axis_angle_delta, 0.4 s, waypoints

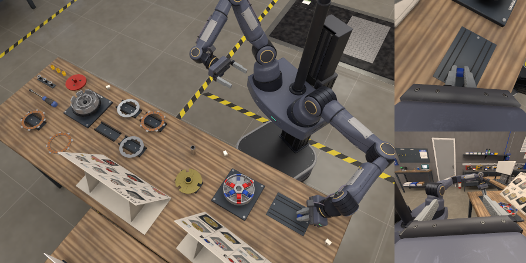R 344 -58 283, -31 95 -7, 94 32 9, 110. L 441 531 33, 38 -35 -86, -67 -75 0, 17. Base. Camera 946 697 1329, -24 -49 -84, -84 53 -7

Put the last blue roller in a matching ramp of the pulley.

right rotation: 0.30 -0.95 0.13 0.1
left position: 0.4 -0.8 4.9; rotation: -0.08 -0.10 0.99 10.0; gripper: 1.2
